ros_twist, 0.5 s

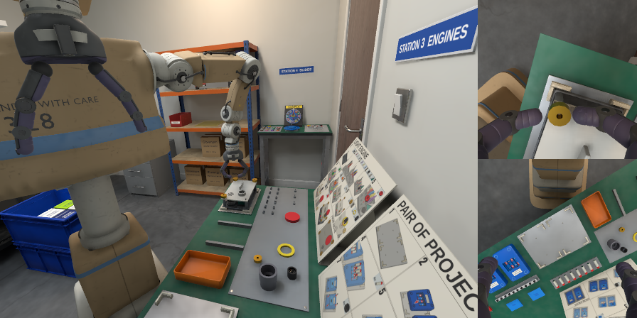R 284 10 1228, 0 0 -100, 0 100 0, 126, tips 0 -74 146, 0 74 147. L -70 556 847, -1 1 -100, 61 80 0, 29, tips 0 23 130, 0 -23 130. Base. Camera 674 -28 1287, -72 60 -34, 66 75 -7

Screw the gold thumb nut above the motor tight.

right_twist: {linear: {x: 0.000, y: 0.000, z: 0.000}, angular: {x: 0.00, y: 0.00, z: 0.00}}
right_gripper: {position: 0.126}
right_thumb: {thumb_x: 0.000, thumb_y: 0.000, thumb_z: 0.000}
right_index: {index_x: 0.000, index_y: 0.000, index_z: 0.000}
left_twist: {linear: {x: 0.016, y: -0.009, z: -0.004}, angular: {x: 0.00, y: -0.02, z: 0.47}}
left_gripper: {position: 0.028}
left_thumb: {thumb_x: 0.000, thumb_y: 0.000, thumb_z: 0.000}
left_index: {index_x: 0.000, index_y: 0.003, index_z: -0.001}
cmd_vel: {linear: {x: 0.000, y: 0.000}, angular: {z: 0.000}}
